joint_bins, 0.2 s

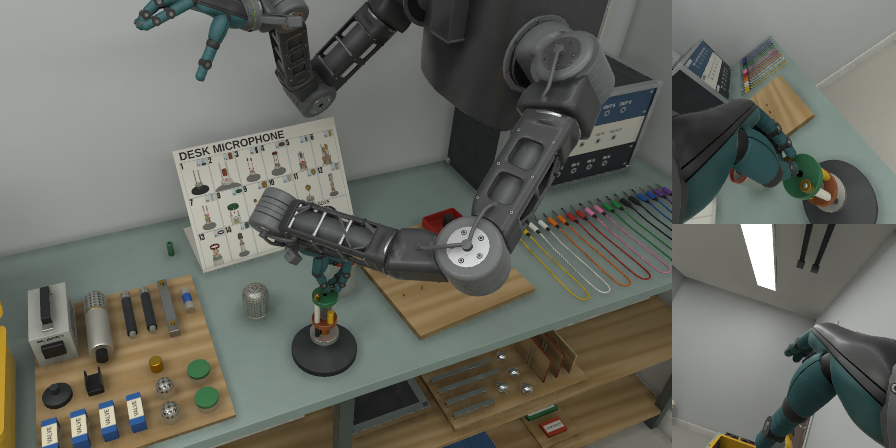R joints 36 15 -29 128 -6 -67 44, 583 -62 629, 76 30 -57, 61 -7 79, 96, tips 15 -12 123, 21 106 124, 4 106 125, -13 107 122. L joints 48 28 -73 88 85 -104 -121, 378 110 183, 1 0 -100, 100 -1 1, 1, tips 19 -37 124, 24 -56 126, 6 -50 123, -11 -43 55. Torso joints 602. Base. Camera 734 885 1009, -33 -71 -62, -91 41 2

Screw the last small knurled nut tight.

128 128 128 128 128 128 128 255 128 128 128 128 128 128 128 128 128 128 128 128 128 128 128 128 128 128 128 6 132 134 130 131 120 131 128 128 127 128 128 128 128 128 128 128
